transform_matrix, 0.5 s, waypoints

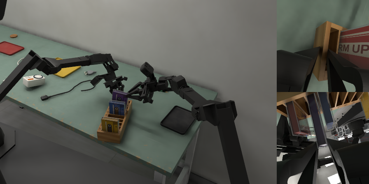R 454 50 949, -20 89 -41, -98 -21 2, 16. L 522 124 850, -27 -48 -84, -93 -10 36, 13. Camera -352 -336 1603, 75 32 -58, 40 -92 2
right matrix: 0.069 -0.977 -0.202 0.454 -0.401 -0.212 0.891 0.050 -0.913 0.020 -0.406 0.949; gripper: 0.016
left matrix: 0.257 -0.929 -0.266 0.522 -0.871 -0.104 -0.480 0.124 0.419 0.355 -0.836 0.850; gripper: 0.013

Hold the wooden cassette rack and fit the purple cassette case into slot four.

right matrix: 0.090 -0.979 -0.184 0.452 -0.481 -0.204 0.853 0.059 -0.872 0.012 -0.489 0.933; gripper: 0.006
left matrix: 0.259 -0.929 -0.266 0.522 -0.871 -0.105 -0.481 0.124 0.418 0.356 -0.836 0.850; gripper: 0.003
